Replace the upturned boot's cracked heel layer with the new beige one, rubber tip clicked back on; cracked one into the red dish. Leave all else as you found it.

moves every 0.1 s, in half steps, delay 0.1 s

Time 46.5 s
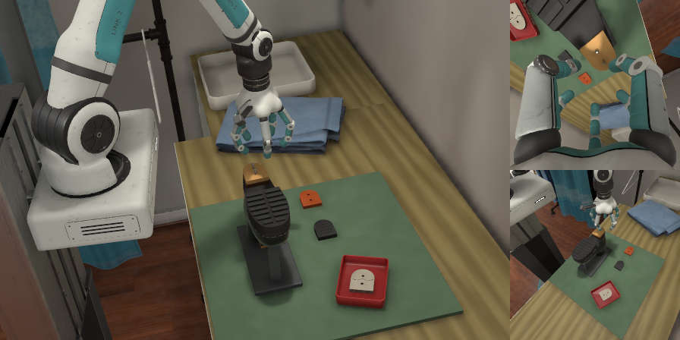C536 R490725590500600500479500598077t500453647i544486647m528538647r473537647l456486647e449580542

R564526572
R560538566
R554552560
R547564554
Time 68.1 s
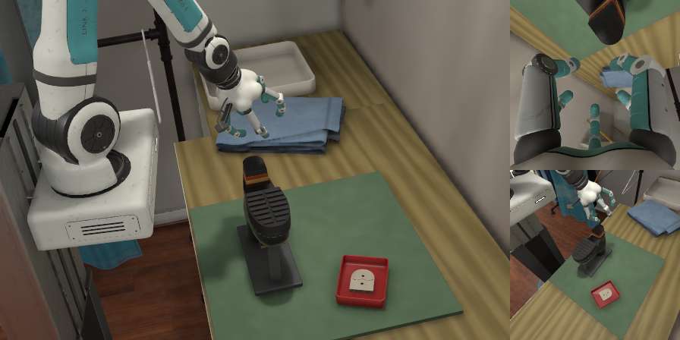C536 R487706586532588536474471592082t500451647i546485646m529539646r471540647l454485646e430566520

done
